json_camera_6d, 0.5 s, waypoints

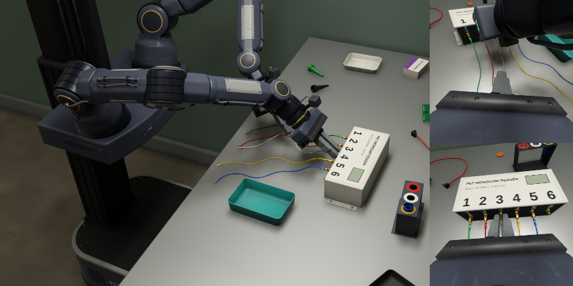R 321 23 1716, 73 68 9, -47 59 -65, 7. L 206 -38 1810, 48 85 -20, -85 39 -36, 0. Camera 1179, -10 -77 -63
{"right": {"position": [0.321, 0.023, 1.716], "rotation": [0.493, -0.437, -0.752, -0.470, 0.594, -0.653], "gripper": 0.007}, "left": {"position": [0.206, -0.038, 1.810], "rotation": [0.230, -0.340, -0.912, -0.845, 0.394, -0.360], "gripper": 0.000}}

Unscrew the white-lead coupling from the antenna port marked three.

{"right": {"position": [0.321, 0.022, 1.716], "rotation": [0.495, -0.438, -0.750, -0.469, 0.592, -0.655], "gripper": 0.022}, "left": {"position": [0.206, -0.039, 1.810], "rotation": [0.230, -0.340, -0.912, -0.845, 0.395, -0.360], "gripper": 0.000}}
